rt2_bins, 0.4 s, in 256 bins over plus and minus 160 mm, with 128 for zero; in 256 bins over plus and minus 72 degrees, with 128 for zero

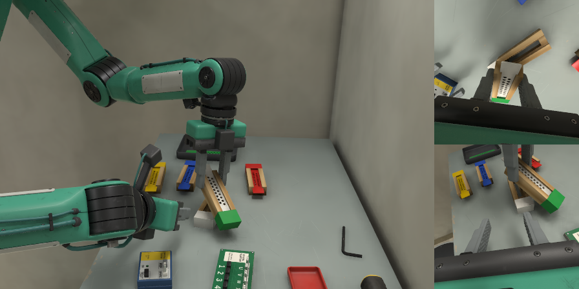R 541 -166 887, 25 85 -47, 96 -28 1, 54. L 611 -68 903, -8 -10 -99, 84 52 -12, 39. Camera 667 -887 1304, -5 93 -37, 100 6 2

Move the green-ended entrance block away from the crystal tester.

0 168 163 127 128 128 136 129 179 158 127 134 119 185 187
